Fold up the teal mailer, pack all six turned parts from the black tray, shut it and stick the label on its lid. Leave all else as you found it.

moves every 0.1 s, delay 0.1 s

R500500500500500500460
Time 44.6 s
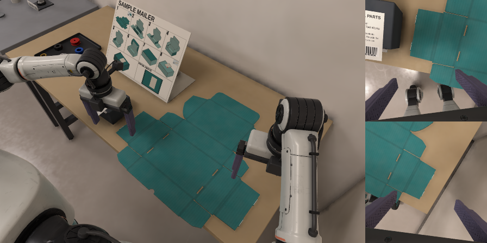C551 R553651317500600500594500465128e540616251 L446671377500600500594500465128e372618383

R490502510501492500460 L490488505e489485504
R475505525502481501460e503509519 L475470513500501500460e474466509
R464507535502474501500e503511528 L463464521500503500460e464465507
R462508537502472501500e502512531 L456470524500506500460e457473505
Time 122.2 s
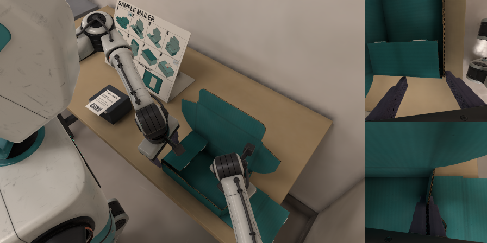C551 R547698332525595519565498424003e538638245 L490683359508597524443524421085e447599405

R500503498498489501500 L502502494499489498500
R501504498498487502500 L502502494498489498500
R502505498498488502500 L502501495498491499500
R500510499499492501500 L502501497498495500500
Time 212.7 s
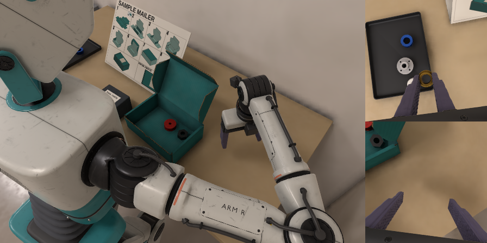C551 R549667360508598515598489518100e555612276 L366670482517596521573501432026e313609406

L555492463498500500500
Re501500500 L555495462e511490514
L555498461e515487516
Re500498499 L554499461
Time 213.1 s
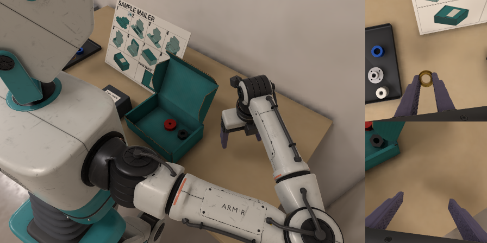C551 R549667360508598516598489518100e555612276 L387668468517597520573501432026e316607410

L553501460498500499500
L554501459
L553502459
L553501460499500499500
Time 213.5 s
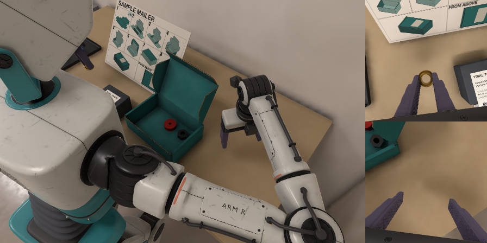C551 R549667360508598515598489518100e555612276 L413668449517597519574500432026e330598423

L553500461
L554500461500500499500e557484524
L554500462e562483519
Re500498499 L554500462501500498500e564486514
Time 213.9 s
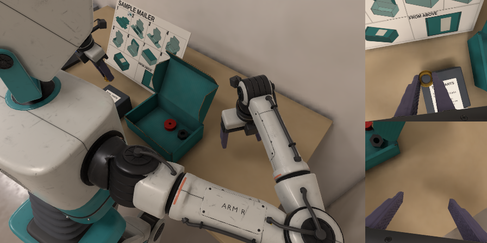C551 R549667360508598515598489518100e555612276 L434668434517597519574500433026e348593432

L554500463e567488508
L554501464501501498500e569490501
L555503466
L557512475501500499500
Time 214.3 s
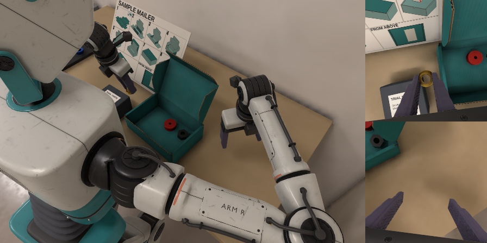C551 R549667360508598515598489518100e555612276 L460668416519596521574501432026e387587435

L554522485
L533533493
L511541499e515523500
L501542502e506521502
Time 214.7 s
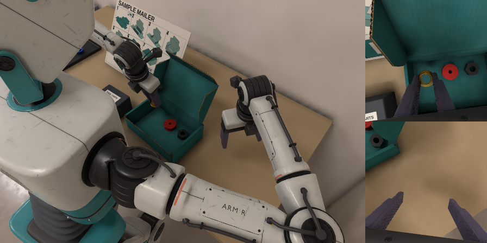C551 R549667360508598515598489518100e555612276 L479680409518596522574501433026e405595432

L499538502e504520502
L499528501e503515501
L499518501
L500509501
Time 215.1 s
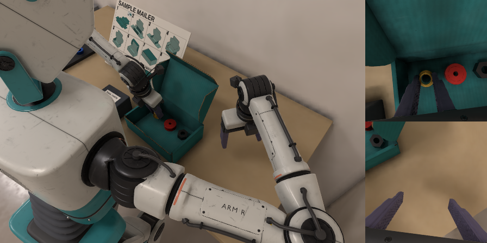C551 R549667360508598515598489518100e555612276 L478693410519596522574500433026e406601432

L500505500
L500503500
L500502500500500499515
L500502500500500500510
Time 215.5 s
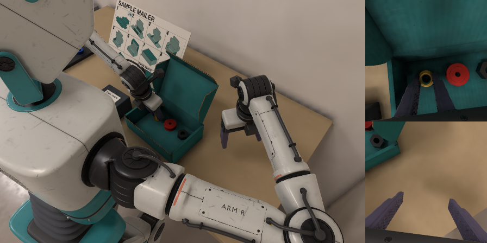C551 R549667360508598516598489518100e555612276 L479696410519596522574500433026e407603432

hold
hold
L500502501
hold
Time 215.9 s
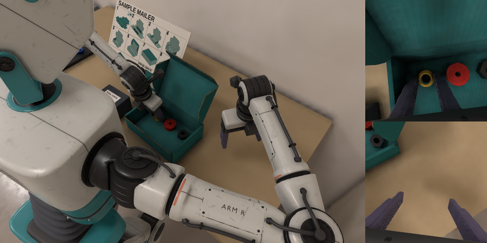C551 R549667360508598516598489518100e555612276 L479697410519596522574500433036e407604432

hold
hold
L500485500
L500469500
L499455500
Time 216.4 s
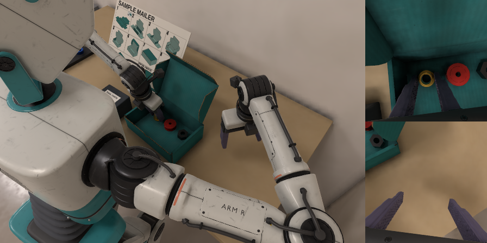C551 R549667360508598516598489518100e555612276 L479694410520596522574500433036e406602433

L496449501e486469500
L476456507e469471504
L455469515500499500530e448480509
L447482528e435492510
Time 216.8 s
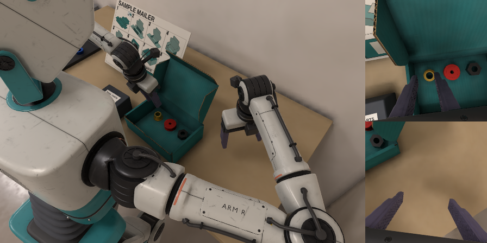C551 R549667360508598516598489518100e555612276 L471673412520596522574500433036e391589434

L449492539499497501500e435499506
L453499546499496501500
L456501549500496501500
L456502550500496501500
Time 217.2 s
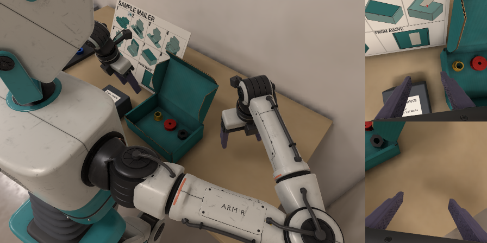C551 R549667360508598516598489518100e555612276 L452669427520596522576499435066e369589436

L456502551500496501500
L456503550500496501500e457510487
L457502550500496501500e464507486
L458501550501496501500
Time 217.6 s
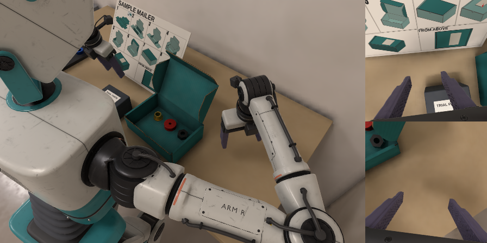C551 R549667360508598516598489518100e555612276 L433670449518596522580499439066e346595431

L457501549501495501500
L457501549500495501500
L457501550500496501500
L458502550501496500500e489503493
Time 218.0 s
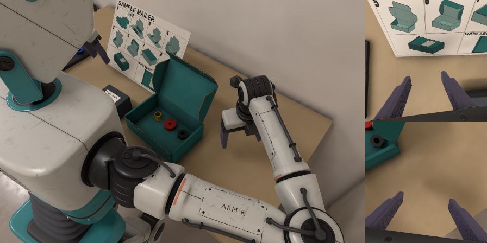C551 R549667360508598516598489518100e555612276 L414670470516596523583499445066e334599426

L457502550501496500500
L457500550501496501500
L458502549500496501500
L458506549500496501500
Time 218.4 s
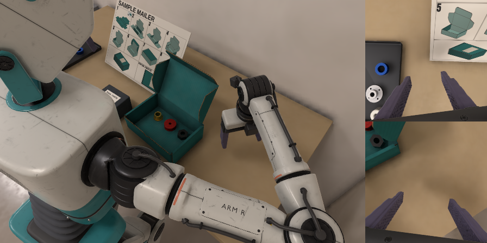C551 R549667360508598516598489518100e555612276 L393671495514596523587499450066e332602425

L458511548501497501500
L461524542501498500500e516507510
L467533535
L481524521502499501500
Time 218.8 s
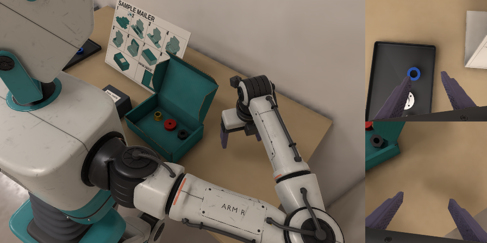C551 R549667360508598516598489518100e555612276 L376677512514596523588499453066e337604428

L495509507
hold
hold
hold
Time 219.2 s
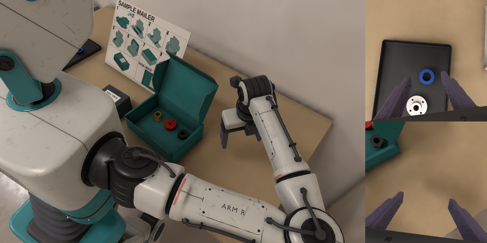C551 R549667360508598516598489518100e555612276 L371683518513596525589500454066e341607430

hold
hold
L501500500
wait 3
L500518500
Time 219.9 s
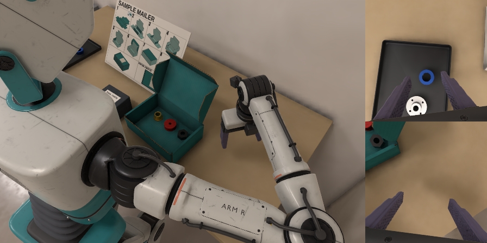C551 R549667360508598516598489518100e555612276 L372683518513596525589500454066e341607430

L499534500
L499533500
L500522500
L500512499
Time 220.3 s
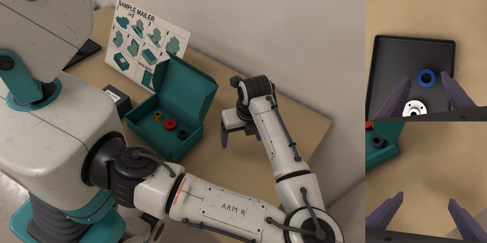C551 R549667360508598516598489518100e555612276 L371694518513596524589500454066e342611431

L500506500500500500460
L500502500500500500460
L501501500500500500460
L500500500
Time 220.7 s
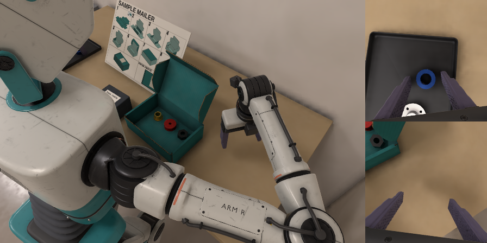C551 R549667360508598516598489518100e555612276 L371697518513596525589500454066e343613431

hold
L500500500500500500460
L500500500500500500490
L500500500500500500490
L500500500500500500490
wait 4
L500488500
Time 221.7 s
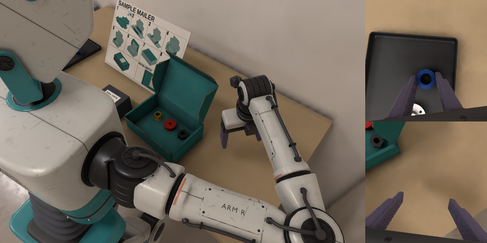C551 R549667360508598516598489518100e555612276 L372697518513596525589500454040e343613431

L501474499
L504459493e489480494
L511453485499501500500
L522466470499502500500
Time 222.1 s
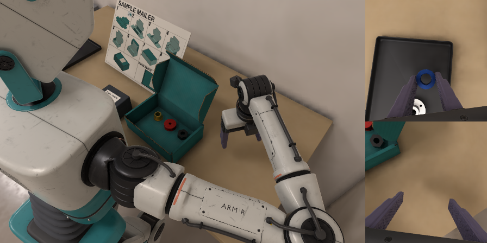C551 R549667360508598516598489518100e555612276 L373684516513596525589500454040e338605429

L533484456499503500500
L538494450500504500500
L539496449499504499500e487496490
L539497449499503499500e493495494
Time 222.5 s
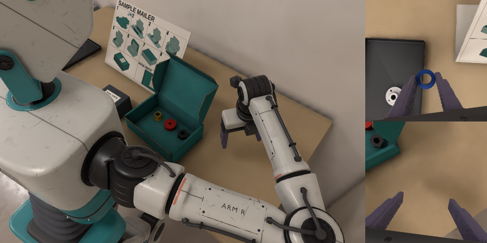C551 R549667360508598515598489518100e555612276 L387677497513596525586501450040e329603423

L539497449499503500500
L539497448499504500500
L539497449499504500500
L539497449499504500500
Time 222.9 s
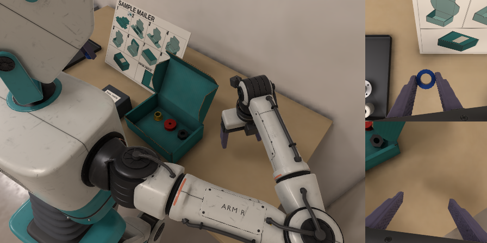C551 R549667360508598516598489518100e555612276 L404675475515596524584501446040e329602423

L540496449499504499500e516491510
L539496449499503499500e521488512
L539496449499503500500e527488515
L539497449499504500500e532488516
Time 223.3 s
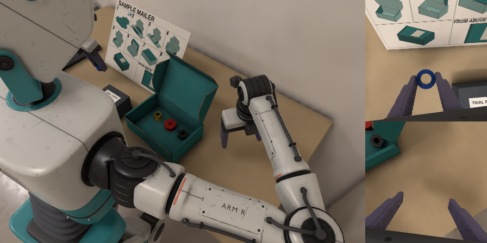C551 R549667360508598515598489518100e555612276 L421673452516596524581501442040e339597428

L539497449499504500500
L538496449499504500500
L538496449499503499500
L539496449499503499500e555486509
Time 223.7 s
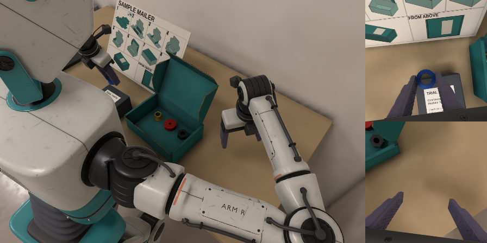C551 R549667360508598515598489518100e555612276 L436672433516596523578501438040e353593433

L539496450499504500500e561485504
L539497450499504500500e563489499
L539499450499503499500e563493494
L541503452499502499500e565497488
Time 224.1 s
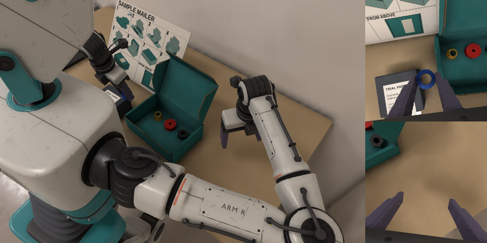C551 R549667360508598515598489518100e555612276 L454670411517596521575501434040e380588436

L543507455e565502483
L545512457500501499500e563507478
L542516461e556510475
L526527476
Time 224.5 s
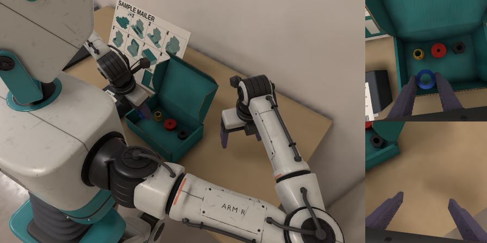C551 R549667360508598515598489518100e555612276 L475674388518596521574501433040e416589425

L509539493
L501542502
L500538502
L500528501
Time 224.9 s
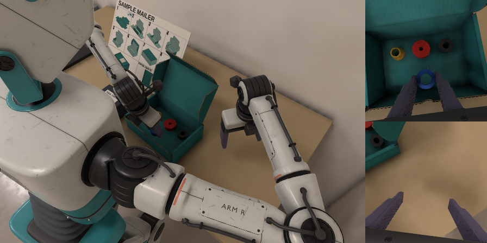C551 R549667360508598515598489518100e555612276 L479690384519596521574500433040e422599424

L500517500
L500509500
L499505501
L500503501
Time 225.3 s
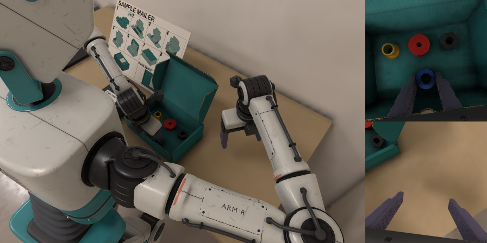C551 R549667360508598516598489518100e555612276 L479697384519596521574500432040e422602423

L500502500500500500515
L500502500500500500510
hold
hold
hold
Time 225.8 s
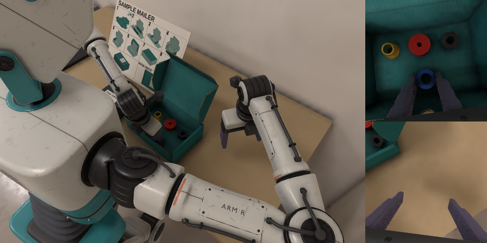C551 R549667360508598516598489518100e555612276 L479697384519596521574500433040e422603423

hold
hold
hold
L500487500e498488500
L500470500
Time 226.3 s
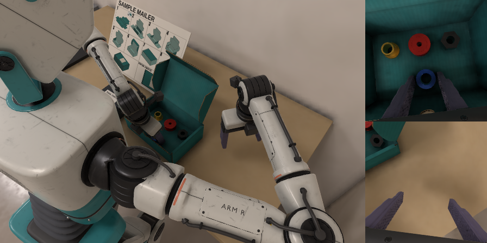C551 R549667360508598515598489518100e555612276 L479696384519596521574500432050e422601423

L500453500
L497445503
L480457519e467474513
L462475535500500501509e446482524
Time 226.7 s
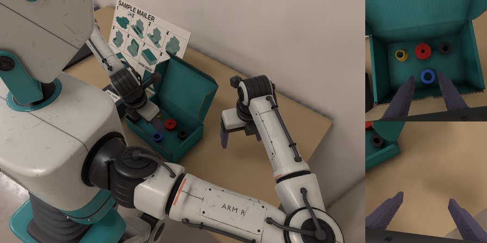C551 R549667360508598516598489518100e555612276 L478677386519596521574500432050e418592424

L453484543e434490525
L451487544e429494520
L450492542499500501500e425500514
L449497542499500502500e424505507
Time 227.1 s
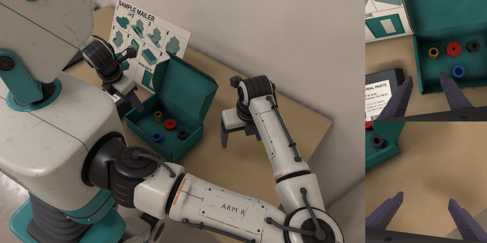C551 R549667360508598516598489518100e555612276 L457669404519596520573499432059e391587434

L447500542499500503500e423510500
L447502541499500503500e425513492
L447502541499499502500e427516484
L447502541499499502500e432517477
